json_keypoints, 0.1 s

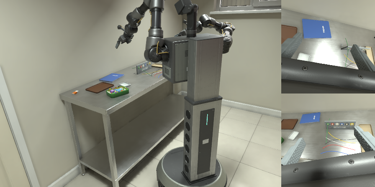R 503 -99 1197, 62 68 -40, 76 -65 6, 110. L 490 365 1197, 77 19 -61, 40 -89 22, 110. Base. Camera -1204 738 1485, 88 -26 -39, -31 -95 -6
{"right": {"points": [429.0, -180.2, 1245.9, 453.8, -56.7, 1193.5, 552.0, -141.6, 1201.3]}, "left": {"points": [397.6, 342.0, 1270.3, 515.5, 306.6, 1211.4, 464.0, 422.4, 1182.3]}, "base": [0.0, 0.0, 0.000]}

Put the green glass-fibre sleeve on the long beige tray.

{"right": {"points": [427.7, -180.8, 1246.6, 452.7, -57.3, 1194.2, 550.9, -142.2, 1202.2]}, "left": {"points": [397.0, 341.8, 1270.8, 515.0, 306.5, 1211.9, 463.5, 422.3, 1182.9]}, "base": [19.4, 0.5, 0.060]}
